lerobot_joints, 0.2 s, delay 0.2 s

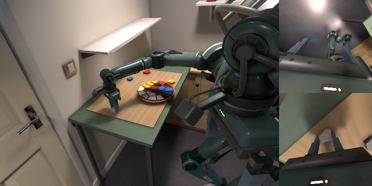R joints 81 37 -81 65 -98 90 -9, 581 -282 30, -1 0 -100, 59 -81 0, 41. L joints 161 65 -116 113 133 -116 51, 284 306 347, 0 0 -100, 0 -100 0, 110. Torso joints 253. Base. Camera 423 489 626, 1 -83 -55, -99 6 -10
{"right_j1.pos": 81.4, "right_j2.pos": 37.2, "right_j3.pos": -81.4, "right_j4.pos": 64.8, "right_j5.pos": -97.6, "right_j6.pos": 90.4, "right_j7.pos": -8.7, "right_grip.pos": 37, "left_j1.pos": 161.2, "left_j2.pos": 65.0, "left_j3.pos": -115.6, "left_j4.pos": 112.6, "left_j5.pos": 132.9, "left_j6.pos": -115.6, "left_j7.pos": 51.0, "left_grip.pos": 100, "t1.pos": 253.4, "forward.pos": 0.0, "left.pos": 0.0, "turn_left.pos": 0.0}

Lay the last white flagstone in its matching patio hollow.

{"right_j1.pos": 83.8, "right_j2.pos": 39.0, "right_j3.pos": -82.2, "right_j4.pos": 67.9, "right_j5.pos": -96.0, "right_j6.pos": 91.7, "right_j7.pos": -4.3, "right_grip.pos": 32, "left_j1.pos": 161.2, "left_j2.pos": 65.1, "left_j3.pos": -115.6, "left_j4.pos": 112.8, "left_j5.pos": 132.8, "left_j6.pos": -115.5, "left_j7.pos": 51.0, "left_grip.pos": 100, "t1.pos": 254.4, "forward.pos": 0.0, "left.pos": 0.0, "turn_left.pos": 0.0}
